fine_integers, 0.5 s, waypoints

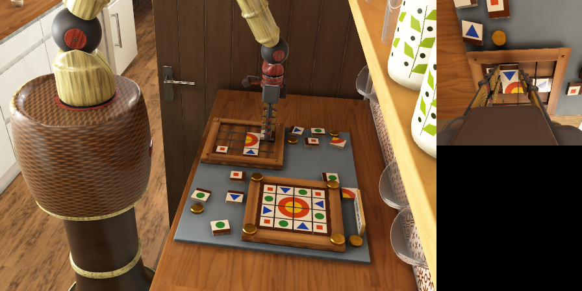R 582 100 65, -1 0 -100, -18 -98 0, 45. Base. Camera 385 -1160 843, 2 83 -55, 100 -2 0
58152,10023,6452,-31292,2769,94,4484,0,0,0

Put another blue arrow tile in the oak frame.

58331,9937,5491,-31288,2771,71,3689,-11,-21,0
